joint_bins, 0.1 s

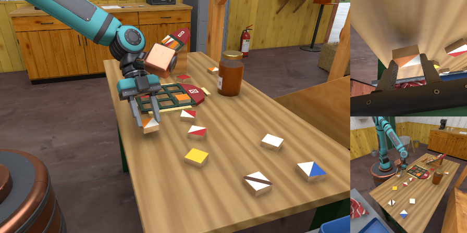R joints -12 6 119 -47 52 100, 700 5 49, 31 -52 -80, 86 51 0, 43. Camera 815 -597 404, -6 87 -49, 100 7 0

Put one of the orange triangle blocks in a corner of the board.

123 126 128 128 121 116 77
